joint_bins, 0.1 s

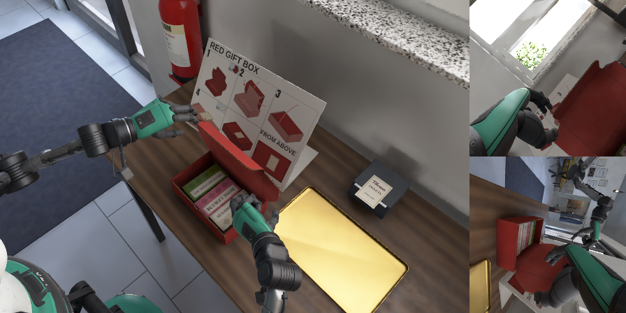R joints 19 49 -7 113 91 -56 -106, 533 -195 169, 84 22 -50, -25 97 0, 63, tips 15 8 125, 24 86 125, 6 86 126, -10 40 66, -21 39 59. L joints 44 34 -38 124 11 -60 28, 560 60 259, 68 -9 -73, -64 41 -65, 38, tips 15 -20 124, 24 -73 125, 6 -73 125, -9 -40 66, -21 -39 59. Torso joints 285. Base. Camera 219 -409 925, 42 39 -82, 64 -77 -3

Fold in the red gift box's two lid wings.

128 128 128 128 128 128 128 167 128 128 128 128 128 128 128 128 128 128 128 128 128 128 128 131 141 126 127 141 144 118 110 128 129 128 128 128 128 128 128 128 128 128 128 128 128 128 128 128 128 128
